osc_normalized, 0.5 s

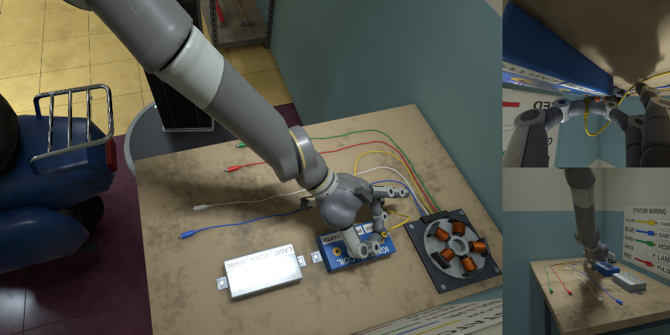R 660 511 54, 41 73 -56, -88 48 -2, 3, tips 0 -14 159, 30 95 176, 0 13 162, -30 107 171. Camera 824 208 674, -47 6 -88, 5 100 4

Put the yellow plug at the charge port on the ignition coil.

[0.007, 0.014, -0.002, 0.006, 0.000, 0.001, 1.00, 0.000, 0.000, 0.000, 0.000, 0.000, 0.000, 0.000, 0.000, 0.000, 0.000, 0.000, 0.000]
